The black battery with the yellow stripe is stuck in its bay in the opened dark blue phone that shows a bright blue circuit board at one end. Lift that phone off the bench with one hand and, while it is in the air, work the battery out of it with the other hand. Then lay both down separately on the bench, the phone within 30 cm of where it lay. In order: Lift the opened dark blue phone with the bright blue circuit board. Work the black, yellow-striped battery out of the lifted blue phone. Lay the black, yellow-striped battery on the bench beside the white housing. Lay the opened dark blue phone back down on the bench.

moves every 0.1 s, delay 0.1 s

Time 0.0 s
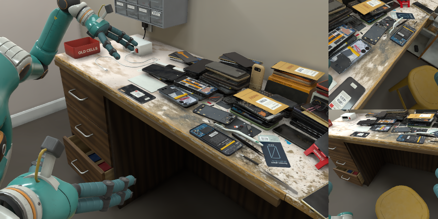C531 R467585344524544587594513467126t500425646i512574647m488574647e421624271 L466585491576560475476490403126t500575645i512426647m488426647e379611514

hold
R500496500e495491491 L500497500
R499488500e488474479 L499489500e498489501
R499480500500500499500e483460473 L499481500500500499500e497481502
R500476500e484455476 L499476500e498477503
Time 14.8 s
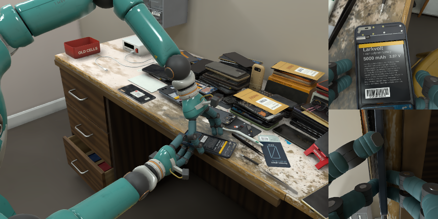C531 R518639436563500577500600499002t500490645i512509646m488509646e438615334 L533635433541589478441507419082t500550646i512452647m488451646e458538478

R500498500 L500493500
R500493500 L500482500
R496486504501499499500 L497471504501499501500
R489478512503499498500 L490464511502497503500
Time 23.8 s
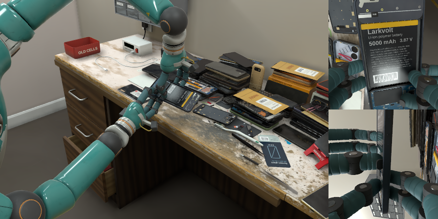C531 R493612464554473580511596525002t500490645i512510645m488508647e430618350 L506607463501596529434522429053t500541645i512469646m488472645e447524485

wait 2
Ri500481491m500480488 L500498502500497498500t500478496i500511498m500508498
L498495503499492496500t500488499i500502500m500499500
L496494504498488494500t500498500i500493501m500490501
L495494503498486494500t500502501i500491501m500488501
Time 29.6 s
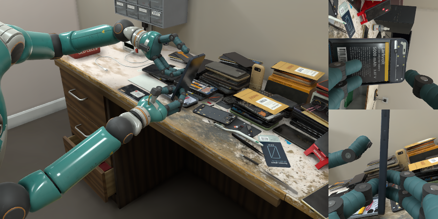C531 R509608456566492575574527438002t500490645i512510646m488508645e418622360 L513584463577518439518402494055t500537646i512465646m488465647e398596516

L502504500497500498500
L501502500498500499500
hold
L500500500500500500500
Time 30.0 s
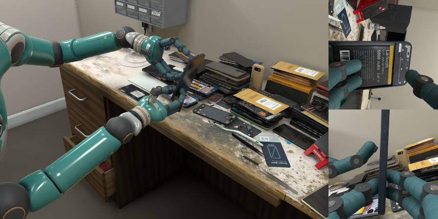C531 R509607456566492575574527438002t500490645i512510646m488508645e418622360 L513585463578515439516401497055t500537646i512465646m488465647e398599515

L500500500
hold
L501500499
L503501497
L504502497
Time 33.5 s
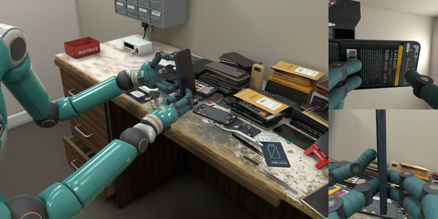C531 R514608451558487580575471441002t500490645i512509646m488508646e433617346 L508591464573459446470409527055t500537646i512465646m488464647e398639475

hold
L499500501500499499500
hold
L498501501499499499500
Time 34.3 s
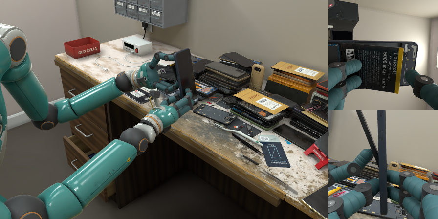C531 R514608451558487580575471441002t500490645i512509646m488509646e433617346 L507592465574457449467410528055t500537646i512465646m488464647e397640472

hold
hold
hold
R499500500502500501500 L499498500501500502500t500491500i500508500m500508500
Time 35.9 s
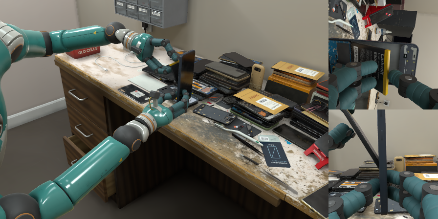C531 R511609453562488578578500438002t500490645i512509646m488509646e427621351 L506586467577532444528405485022t500520645i512481646m488481646e391586520

R499499501 L500500500506500510500
Lt500503500
L500500501
Lt500499500
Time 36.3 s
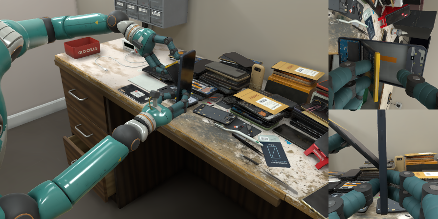C531 R511609453562489578578502438002t500490645i512509646m488509646e426621352 L506586467575538446534408481032t500526646i512477647m488476647e393579522

L500500500
hold
L499501500502500502500t500495500i500505500m500505500
R500500500 L498504501505500506500t500495500
L498507502506501509500t500495500i500505500m500505500
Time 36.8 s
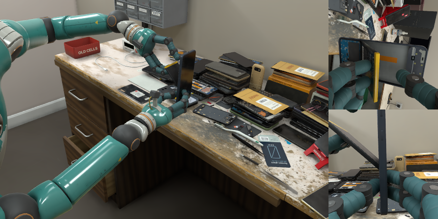C531 R511608453562489578578501438002t500490645i512509646m488509646e426621352 L506587467574541447536409479027t500523646i512478647m488478647e393577522

L498506502506501509500t500495500i500505500m500505500
L498505502506500508500t500495500i500505500m500505500
L498506502506500507500t500495500i500505500m500505500
L499505501505500507500t500495500i500506500m500505500
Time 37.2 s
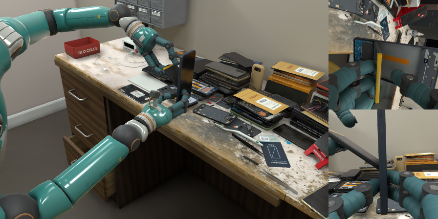C531 R511609453562488578578501438002t500490645i512509646m488509646e426621352 L505590467567555450547416471016t500517646i512484647m488484647e397570523

L499504501504500506500t500495500i500506500m500505500
L499503501503501504500t500495500i500506500m500505500
Lt500495500i500506500m500505500
Lt500495500i500506500m500505500
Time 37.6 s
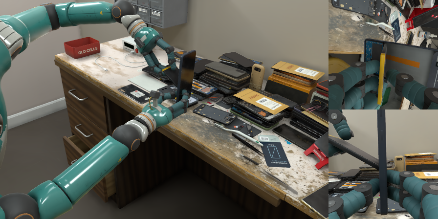C531 R511609453562489578578501438002t500490645i512509646m488509646e426621352 L504592468563562453553422467004t500511646i512490647m488489647e399567523

Lt500499500i500501500m500506500
Lt500495497i500505497m500504498
L498497502t500489494i500509495m500507496
L492492506t500484492i500513494m500510494
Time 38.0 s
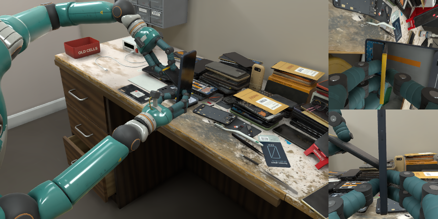C531 R511609453562489578578502438002t500490645i512509646m488509646e426621352 L504592468563562453553422467001t500510646i512492647m488492647e398567523

R500500499501500501500 L486493513500501500500i500512495m500511495
R500500498503499504500 L482502521499504498500
R500501496504499508500 L485516524499506497500
R501502495506499512500 L492532521499508496500
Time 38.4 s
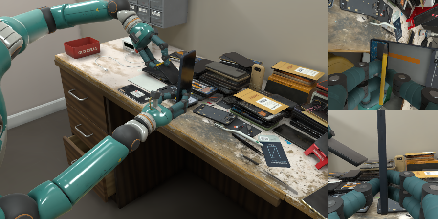C531 R511609453562489578579506439002t500490645i512509646m488509646e426621351 L498591475562561450550421465000t500509645i512493647m488492646e390575523

R502503494508499514500 L500544514499509496500
R502503493509498515500 L508548505498508497500
R502503493509498516500 L514546497499507497500
R501504493509498516500 L516543492500506497500
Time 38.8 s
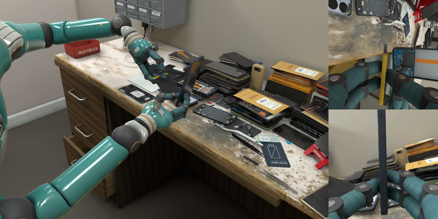C531 R512610450562493578576530442002t500490645i512509646m488509646e425623350 L499609479558556441541417462000t500509645i512493647m488492646e392588520

R501503493509498516500 L513536492500504498500
R502503492509499516500 L508528494500503499500
R501503493509499516500 L505521496
R501503494509498515500 L503515498
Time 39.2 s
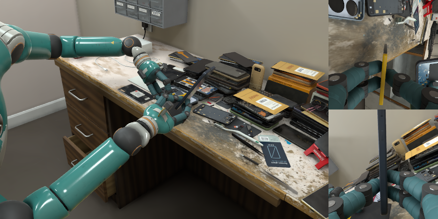C531 R512612447561499579565558451002t500490645i512509646m488509646e423624350 L504625477556555438537416460000t500509645i512493647m488492646e397595517

R501504493509498516500 L501513499500500500500
R502505492509498516500 L500512500
R501507494510498515500e500502496 L500509501
R502509493509499515500e501502495
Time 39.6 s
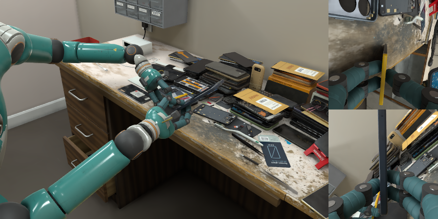C531 R513614444558502581550578462002t500490645i512509646m488509646e423625349 L504630477556554438536416460000t500509645i512493647m488492646e397598516

R502511493509498516500e500502496
R501512493509498516500e499502496
R502513493509498516500
R502513493509498516500
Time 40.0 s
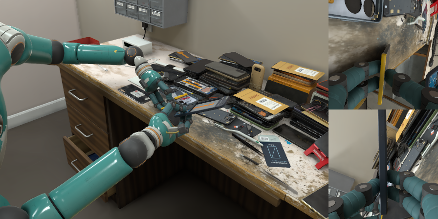C531 R514620441555505583530592475002t500490645i512509646m488509646e423626347 L504630477556554438537416460000t500508645i512492647m488492647e397598516

R502513493509498515500
R501514493509499515500
R502516493508499515500
R502519495508498515500
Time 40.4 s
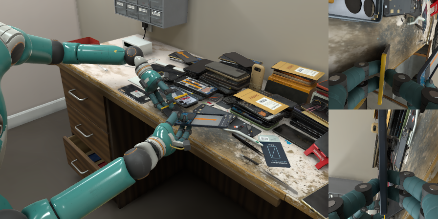C531 R514626438552506585508599488002t500490645i512509646m488509646e422627346 L504630477556554438537416460000t500508645i512492647m488492647e397598516

R503521497506498511500
R503521500503499506500
R502516502501500502500
R501507501i500479489m500483492
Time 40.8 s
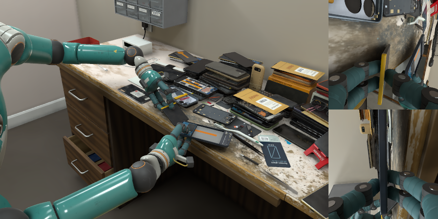C531 R516634437550507586496600494002t500490645i512509646m488509646e423625348 L504630477556555438537416460000t500508645i512492647m488492647e397598516

hold
R500500500
hold
hold
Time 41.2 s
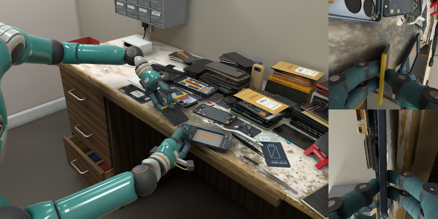C531 R516635437550507586496600494002t500490645i512509646m488509646e423625348 L504630477556555438537416460000t500508645i512492647m488492647e397598516

L500500499503500502500t500492496i500507497m500506497
L501500499506500505500t500499500i500501500m500501500
L501500498508500507500t500501500i500499500m500499500
L502501498509500508500t500503500i500498500m500498500
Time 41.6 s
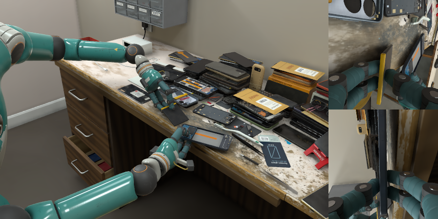C531 R516635437550507586497600494002t500490645i512509646m488509646e423625348 L505630476552562442542422454002t500510645i512491648m488490647e400592518

L502501498510500509500t500504499i500497499m500497499
L502500498511501509500t500508500i500492499m500493499
L502500498511501509500t500515500i500485499m500485499
L502501498510500509500t500521501i500479500m500479500
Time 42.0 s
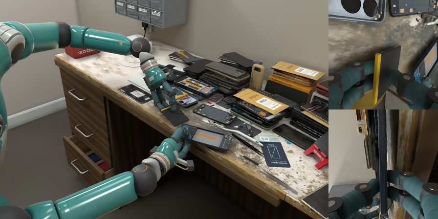C531 R516635437550507586497600494002t500490645i512509646m488509646e423625348 L505631475542577452551436442018t500518645i512483647m488483646e408580520

L502501497510500509500t500517500i500482500m500483500
L502501497510500509500i500489500
L502503498510500509500i500491500m500491501
L501504498510500509500t500502500i500492501m500492501
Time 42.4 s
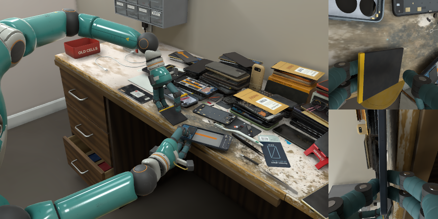C531 R516635437550507586497600494002t500490645i512509646m488509646e423625348 L506631474530589466559455433048t500535645i512470646m488470646e418569519

L501504498510500510500i500492501m500492501
L502505498511500510500i500492501m500491501
L502505498510501509500i500492501
L501505498509501508500i500492501m500492501
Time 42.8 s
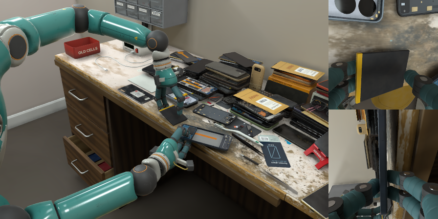C531 R516635437550507586496600494002t500490645i512509646m488509646e423625348 L507632474518597481564474428052t500535645i512466646m488466646e428568515

L499505500507500506500
L498504502505500504500
L496504504503500503500
L495505504503501503500
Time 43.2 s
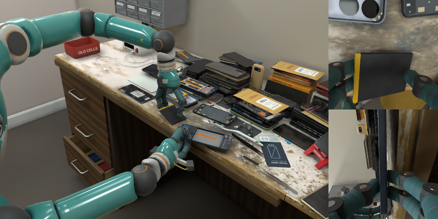C531 R516635437550507586497600494002t500490645i512509646m488509646e423625348 L506633475512599488566483427055t500535645i512463647m488464646e432570513

L494505505503501503500i500497501m500496501
L494505505502500503500
L496504503501500502500i500498501m500497501
hold
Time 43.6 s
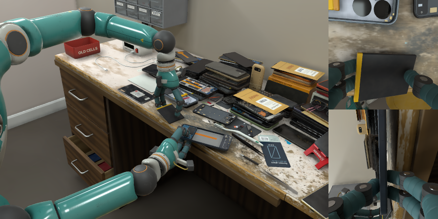C531 R516635437550507586497600494002t500490645i512509646m488509646e423625348 L504633477509599491566488426055t500535645i512464647m488463647e432569513

Li500499500
Lm500498500
L500500500500500500500
Li500499500m500498500
Li500501500m500500501
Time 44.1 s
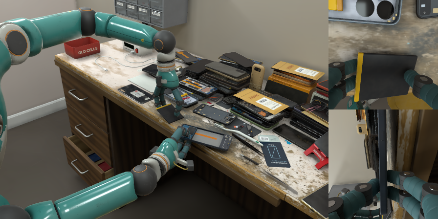C531 R516635437550507586496600494002t500490645i512509646m488509646e423625348 L504633477508599492567489426056t500535645i512463647m488462647e432569513

Li500502500m500502500
Lt500504500i500498500m500499500
L500502499t500512500i500489500m500489499
L499504499500501501500t500518500i500483500m500480499
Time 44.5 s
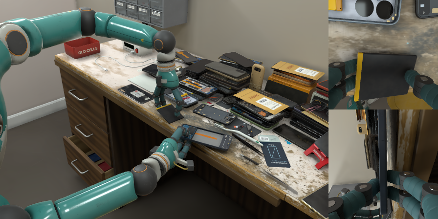C531 R516635437550507586497600494002t500490645i512509646m488509646e423625348 L504633477509599492566488426066t500543646i512460647m488459647e432569513

Li500485500m500478499
L498505502501500502500i500486499m500481498
L499505502502500502500i500488499m500486498
L499505502502500502500i500490499
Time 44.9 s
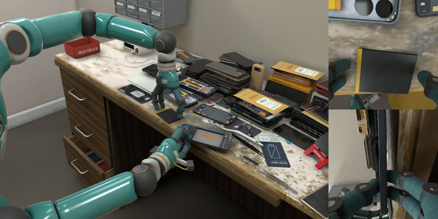C531 R516635437550507586497600494002t500490645i512509646m488509646e423625348 L504633477506600494566491426092t500554645i512449646m488440645e434570512

Li500491499m500504501
L499504502501500501500m500509501
L499503502501500502500i500494500m500509502
L500503501501500502500m500507501
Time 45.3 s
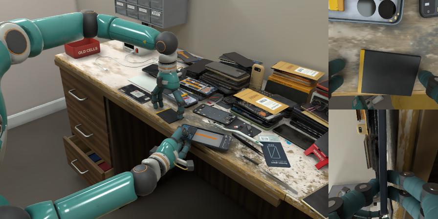C531 R516635437550507586497600494002t500490645i512509646m488509646e423625348 L504634478503600496566495425094t500554645i512442646m488443646e435571512

Li500499500m500506501
L500502500500500500500i500501500m500506501
Li500504501m500506501
Li500505501m500507501
Li500505501
Li500505500m500506501
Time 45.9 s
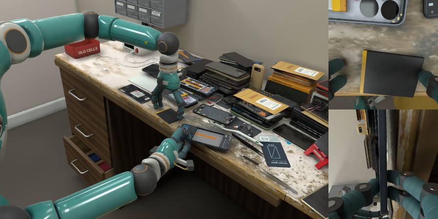C531 R516635437550507586497600494002t500490645i512509646m488509646e423625348 L503634478502600498567497425091t500554645i512444646m488447647e435571511

Li500505500
R500502500 L499495500499500499500
R501504500 L497486501497500497500i500501500
R501504501 L493475504494500495500m500499500
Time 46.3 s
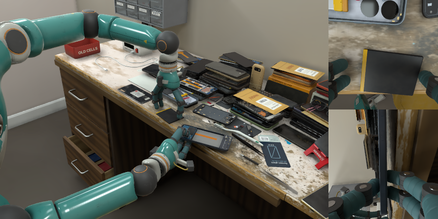C531 R516636437550507586496600494002t500490645i512509646m488509646e423625348 L503630478505600495566493426088t500554645i512448646m488451647e434569512

R500504501t500522488 L489466508491499493500i500499500m500497499e472447511
R500504500 L488467508491500493500e473421501
R500504500 L490475503493501495500e486409482
R500503500 L493480503494500495500m500499500
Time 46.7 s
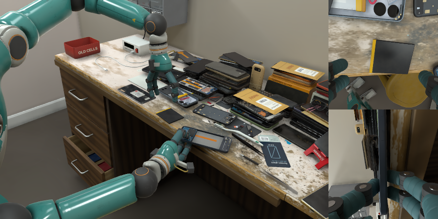C531 R516637438550507586497600494002t500490645i512509646m488509646e423625349 L499619479513598485564480426089t500554645i512447646m488448646e424538512

R501504500 L495480506494499495500
R500504500 L495481506494499495500
R500504501500499500500 L495486504495499496500
L497493502
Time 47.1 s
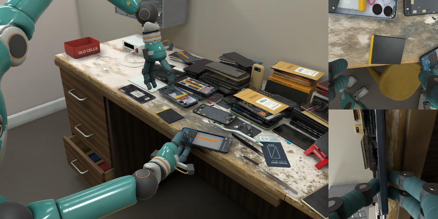C531 R516639438550507587497600494002t500490645i512509646m488509646e423624350 L497610481521595477563469429090t500554645i512447646m488447646e419522505

hold
hold
hold
Rt500515493i500486494m500488495
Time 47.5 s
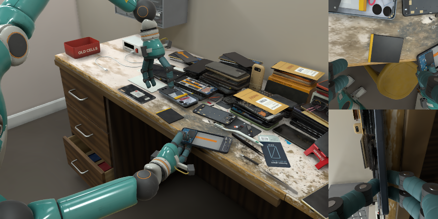C531 R516639438550507587497600494002t500490645i512509646m488509646e423624350 L497610481521595477563469429090t500554645i512447646m488447646e419521505

Rt500504499i500497499m500497499
Rt500499500i500501500m500501500
Rt500498500i500502500m500502500
Rt500497499i500503499m500503499
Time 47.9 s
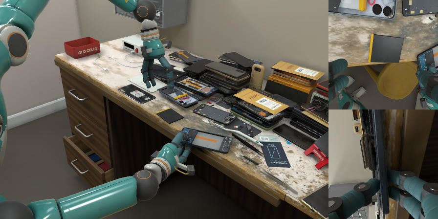C531 R516639438550507587497600494007t500487646i512511646m488511647e423624350 L497610481521595477563469429090t500554645i512447646m488447646e419521505

Rt500496500i500505500m500505500
Rt500495500m500505500
R500500500t500497500
Ri500502500
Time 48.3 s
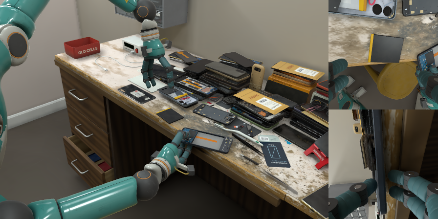C531 R516639438550507587497600494016t500482645i512515646m488516646e424624350 L497610481521595477563469429090t500554645i512447646m488447646e419521505

hold
Ri500501500
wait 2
R494500494
R487500487
R483502483497500502500 L500499500
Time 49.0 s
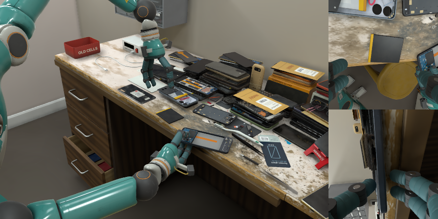C531 R514639436550507587497600494017t500482645i512516646m488516646e420628347 L497611481521595477563469429090t500554645i512447646m488447646e419521505

R482502483494500504500
R487503488491500506500
R494504493488500507500
R498504495487500508500
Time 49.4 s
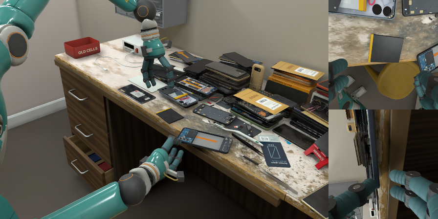C531 R508641430549520585490598483017t500482645i512516646m488516646e417632340 L497610481521595477563469429090t500554645i512447646m488447646e419521505

R500505496488500508500
R505503502492500505500
R510502508496500502500
R512501511498500501500
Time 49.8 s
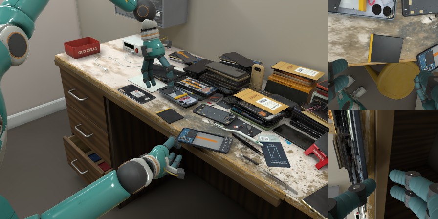C531 R510643430546536581482593468017t500482645i512516646m488516646e421629342 L497610481521595477563469429090t500554645i512447646m488447646e419521505

R512500511
R512499511
R512500511
R511500511
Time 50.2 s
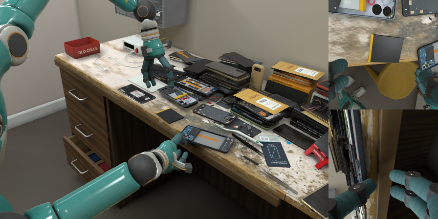C531 R515643435546537581481593468017t500483645i512516646m488516646e427623346 L497610481521595477563469429090t500554645i512447646m488447646e419521505

R510500509
R506499505
hold
Rt500498501
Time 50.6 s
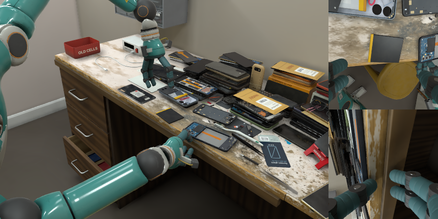C531 R518643437546537581481593468015t500484645i512516646m488516646e429620348 L497610481521595477563469429090t500554645i512447646m488447646e419521505

hold
R500500499
R495500495t500497501
R489499490t500497501e491513488
R482495484t500499500
R478491479t500501500
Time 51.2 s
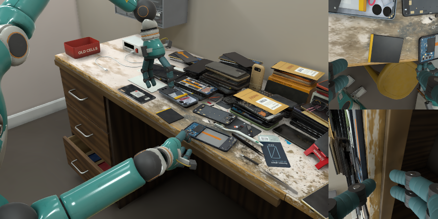C531 R513642433546537580481593468018t500481646i512516646m488516646e425626344 L497610481521595477563469429090t500554645i512447646m488447646e419521505

R477488479t500501500
R479487481
R484489486
R489492490
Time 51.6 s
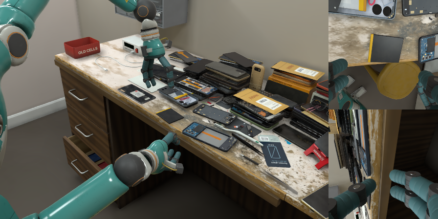C531 R505637426546537580481593468017t500482646i512516646m488516646e417633338 L497610481521595477563469429090t500554645i512447646m488447646e419521505

R494496495
hold
hold
hold
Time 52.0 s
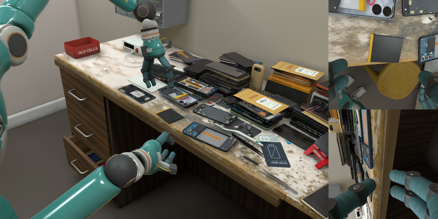C531 R503636424546537580481593468017t500482646i512516646m488516646e416633337 L497610481521595477563469429090t500554645i512447646m488447646e419521505

hold
hold
hold
hold
